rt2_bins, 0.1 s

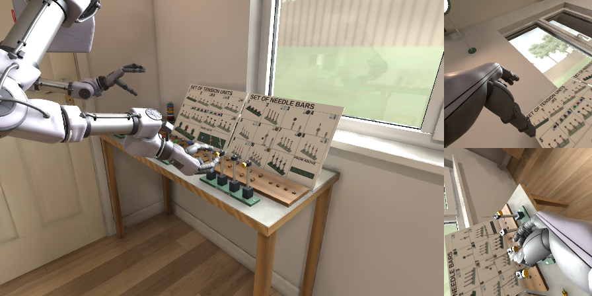R 339 -331 135, 98 22 0, 14 -63 -76, 20, tips 15 29 124, 22 64 125, 5 65 125, -11 40 66, -27 37 60. L 288 257 298, 92 -15 -37, -34 20 -92, 96, tips 15 12 123, 26 -105 124, 5 -106 125, -16 -106 122, -40 -102 103. Base. Camera -29 -967 434, 50 79 -35, 85 -53 1

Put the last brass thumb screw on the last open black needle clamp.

0 129 126 135 128 128 128 202 128 128 128 128 128 128 128 128 128 128 128 128 128 128 128 128 128 128 128 128 128 0 128 128 128 128 128 128 128 128 128 128 128 128 128 128 128 128 128 128
